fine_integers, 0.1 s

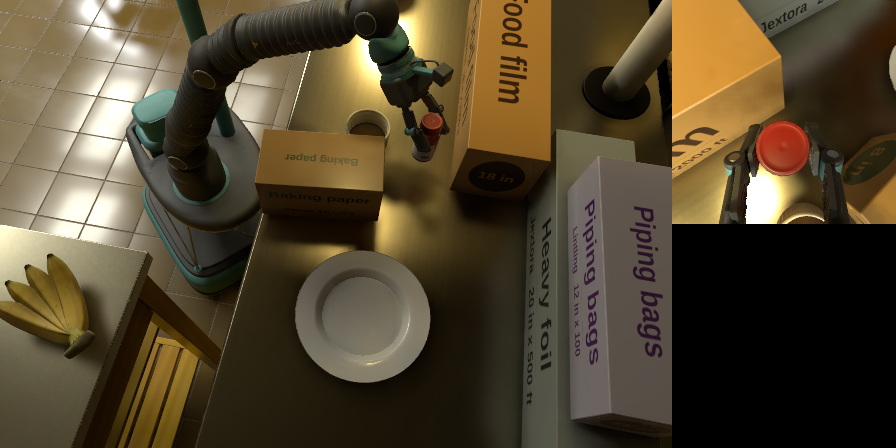R 603 339 1033, 65 15 -75, 23 -97 0, 41. Camera 939 -105 1760, -35 25 -90, 56 83 1
60262,33868,103297,-28416,-3340,-10852,4126

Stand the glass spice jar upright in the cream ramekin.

56207,33916,105978,-28581,-2856,-10913,2972
